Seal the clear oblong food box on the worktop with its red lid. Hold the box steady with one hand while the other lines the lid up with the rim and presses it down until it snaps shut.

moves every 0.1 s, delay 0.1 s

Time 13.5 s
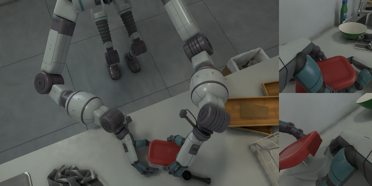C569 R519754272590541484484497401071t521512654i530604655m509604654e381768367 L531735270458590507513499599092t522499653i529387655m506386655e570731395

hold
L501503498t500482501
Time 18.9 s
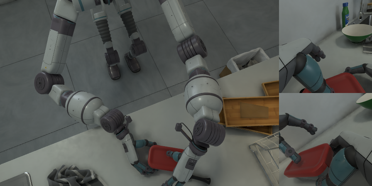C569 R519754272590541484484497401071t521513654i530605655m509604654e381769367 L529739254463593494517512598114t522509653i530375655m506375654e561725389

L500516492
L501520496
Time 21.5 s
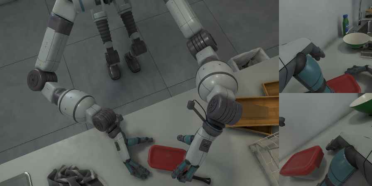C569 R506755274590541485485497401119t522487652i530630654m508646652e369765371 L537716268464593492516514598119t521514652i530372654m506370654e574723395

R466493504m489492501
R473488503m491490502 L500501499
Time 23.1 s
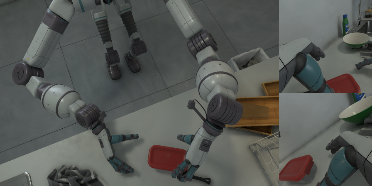C569 R493748276590542486485500401119t522486652i530630654m506630655e357758374 L538716268464593493516514598119t521514652i530372654m506370654e574723395

hold
hold
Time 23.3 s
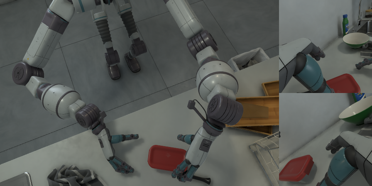C569 R493748276590542486485500401119t522486652i530630654m506630655e357758374 L538716268464593493516514598119t521514652i530372654m506370654e574723395

hold
hold
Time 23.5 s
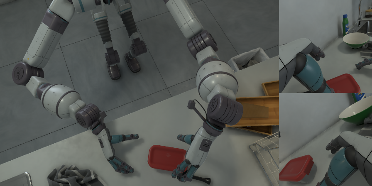C569 R493748276590542486485500401119t522486652i530630654m506630655e357758374 L538716268464593493516514598119t521514652i530372654m506370654e574723395

done
